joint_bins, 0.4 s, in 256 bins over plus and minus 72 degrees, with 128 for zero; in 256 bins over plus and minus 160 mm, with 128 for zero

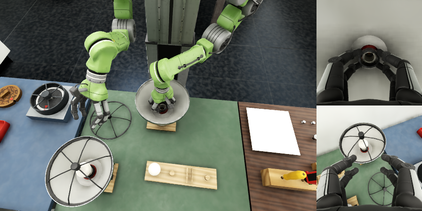R joints -4 -54 81 98 130 104 -102, 479 -245 340, 62 -25 -74, -38 -93 0, 57, tips 18 -37 146, 18 36 147, -18 36 147, -18 -36 147. L joints -42 -51 84 70 134 128 -63, 302 -1 166, 1 0 -100, 51 -86 0, 32, tips 19 24 146, 18 -25 146, -18 -25 146, -18 24 146. Torso joints 809. Base. Camera 697 40 890, -48 -7 -88, -12 99 -2

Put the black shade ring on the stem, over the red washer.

128 128 128 128 128 128 128 117 128 128 128 128 128 128 128 128 128 128 128 128 128 122 138 119 133 120 53 35 128 128 128 128 128 128 128 128 128 128 128 128 128 128 128 128
